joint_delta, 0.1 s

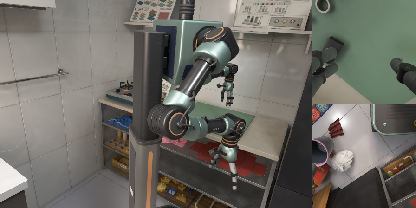R joints -52 19 135 12 -81 -76, 152 -278 867, 0 0 -100, 0 100 0, 126, tips 0 -75 146, 12 74 147, -12 74 147. L joints 31 9 75 8 -106 -102, 573 300 957, 0 0 -100, 16 99 0, 73, tips 0 46 146, 12 -44 146, -12 -44 147. Torso joints 837. Base. Camera -398 -886 1446, 34 88 -34, 94 -34 5

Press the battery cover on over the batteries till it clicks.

R501493501494497495500i500500500m500500500 L500503499504502500501t500500500i500500500m500499500 B504473472
